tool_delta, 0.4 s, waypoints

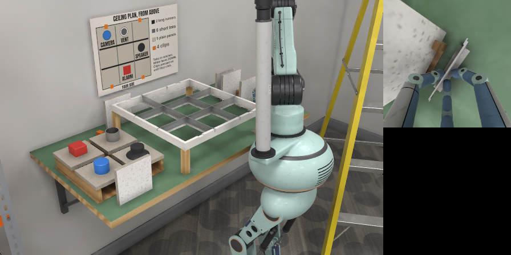R 348 865 1914, -27 93 26, 65 38 -66, 16, tips 0 -15 147, 15 9 146, -13 7 147. Base. Camera 891, 0 47 88, 100 0 0

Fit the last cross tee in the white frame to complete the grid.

R500498503500500500491t500499500i494496500m507496499 B500500500
